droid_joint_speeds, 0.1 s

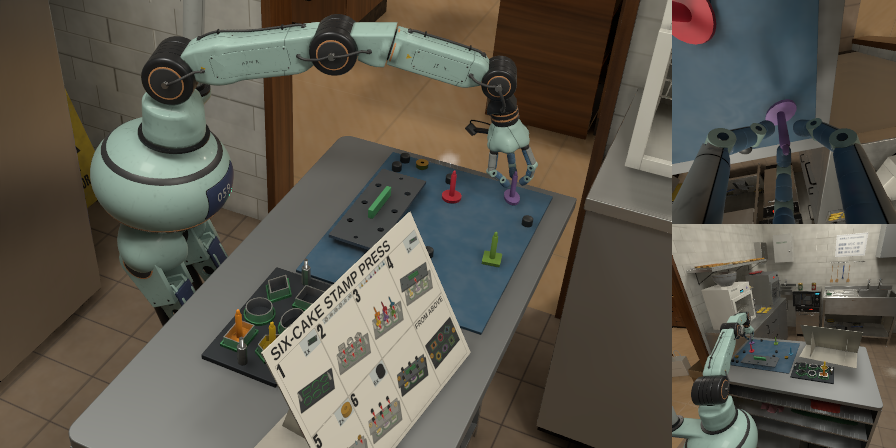R joints -8 63 35 -1 62 -34, 748 107 65, 25 3 -97, 71 67 21, 26, tips 0 -21 147, 18 10 147, -18 10 146. Torso joints 303. Base. Camera 859 -1611 1211, -23 76 -61, 95 30 2

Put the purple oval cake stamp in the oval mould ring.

[0.00, 0.00, 0.00, 0.00, 0.00, 0.00, 0.85, 0.000, 0.048, 0.000, -0.057, -0.026, 0.008, 0.031, -0.021, 0.010, 0.000, 0.000, 0.000, 0.00]
